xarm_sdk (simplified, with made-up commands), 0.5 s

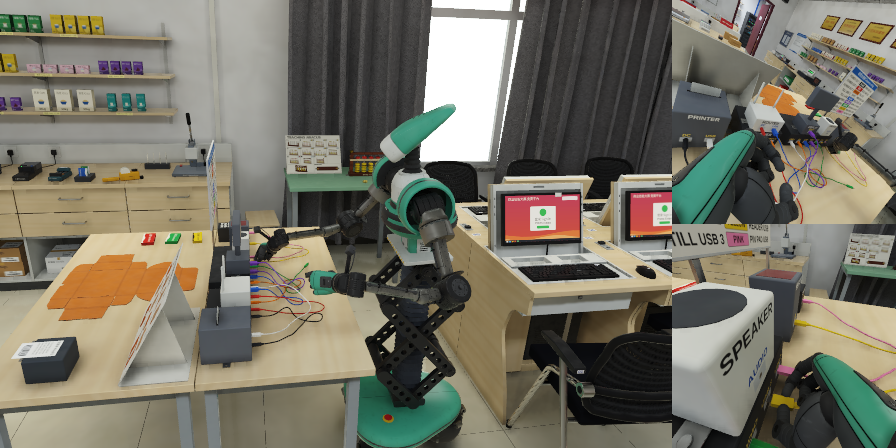R 625 -247 22, 53 0 -84, -2 -100 -1, 2, tips 17 35 107, 19 59 109, 7 45 63, -10 43 56, -22 42 51. L 393 286 217, -14 -91 -40, -99 15 1, 7, tips 17 -31 107, 18 -62 108, 6 -43 74, -10 -40 66, -22 -39 60. Base. Camera 575 1712 934, -14 -93 -35, -99 14 3
right.set_servo_cartesian([625.0, -246.5, 22.1, -179.0, -32.3, -1.8])
right.set_gripper_position(18)
right.move_thumb(16.6, 34.9, 106.5)
right.move_index(18.6, 58.8, 109.2)
right.move_middle(6.5, 45.2, 62.8)
right.move_ring(-10.1, 43.2, 55.8)
right.move_little(-21.8, 41.5, 51.0)
left.set_servo_cartesian([393.2, 285.9, 216.5, 178.4, -66.4, -96.9])
left.set_gripper_position(58)
left.move_thumb(17.1, -31.2, 106.6)
left.move_index(17.8, -62.5, 107.9)
left.move_middle(6.2, -43.1, 74.2)
left.move_ring(-9.8, -40.1, 65.9)
left.move_little(-21.6, -39.3, 59.6)
base.move(0.0, 0.0, 0.0)

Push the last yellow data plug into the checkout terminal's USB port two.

right.set_servo_cartesian([639.0, -246.6, 24.3, -179.1, -32.2, -8.3])
right.set_gripper_position(2)
right.move_thumb(21.3, 61.7, 85.6)
right.move_index(24.6, 30.8, 86.1)
right.move_middle(6.5, 44.5, 62.6)
right.move_ring(-10.4, 42.6, 55.9)
right.move_little(-21.4, 41.5, 51.0)
left.set_servo_cartesian([393.5, 286.0, 216.1, 178.5, -66.4, -96.9])
left.set_gripper_position(56)
left.move_thumb(16.4, -31.2, 106.3)
left.move_index(17.2, -62.7, 107.8)
left.move_middle(6.2, -43.1, 73.7)
left.move_ring(-9.8, -40.2, 65.9)
left.move_little(-21.4, -39.4, 59.6)
base.move(-0.3, 0.0, 0.0)
